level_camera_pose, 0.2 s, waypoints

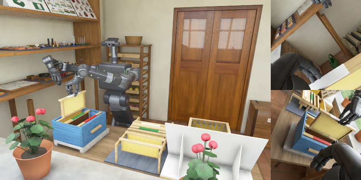R -666 414 1627, 0 100 0, 74 0 -67, 28, tips 15 25 124, 23 67 126, 7 68 125, -10 40 66, -21 39 59. L -448 424 1350, -5 100 3, 93 6 -37, 16, tips 15 -30 124, 24 -61 126, 7 -62 125, -10 -43 56, -22 -42 51. Base. Camera 785, 0 27 96, 100 -1 0
R334604657500600500574500433028t500500500i500500500m500500500r500500500l500500500 L388606588495600503593506463016t500500500i500500500m500500500r500500500l500500500 B500500500

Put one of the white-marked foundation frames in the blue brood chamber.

R334603657500600500574500433027l499500499 L386615589495600502592506460002t503472490i497515495m499513494
